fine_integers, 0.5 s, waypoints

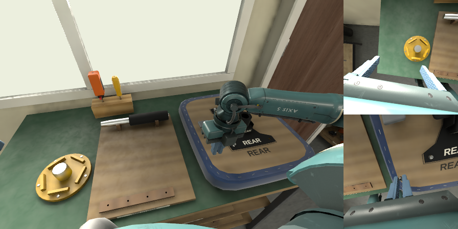R 340 -288 121, 1 0 -100, -16 -99 0, 10. L 474 291 278, 29 8 -95, -29 -94 -17, 110. Base. Head -23 42. Camera 107 -33 552, 69 -29 -66, -39 -92 0
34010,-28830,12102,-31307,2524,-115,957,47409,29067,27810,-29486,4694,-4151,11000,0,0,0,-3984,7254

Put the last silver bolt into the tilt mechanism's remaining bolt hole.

33402,-48258,12602,-31380,2665,-77,0,47411,29073,27808,-29471,4708,-4172,11000,-1,3,0,-3984,7254
